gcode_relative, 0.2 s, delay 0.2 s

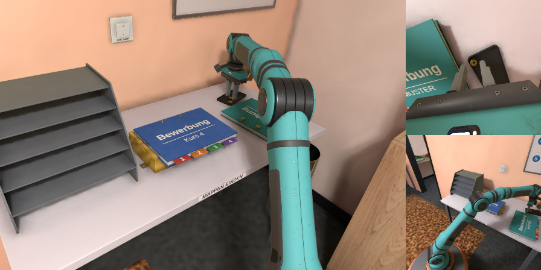R 796 -595 48, 0 0 -100, 100 -10 0, 29. Base. Camera 59 382 641, 56 -62 -56, -70 -71 8

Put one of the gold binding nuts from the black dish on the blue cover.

G91 G1 X0.0 Y-0.4 Z-5.5 A0.1 B-0.1 C0.1 S28.9
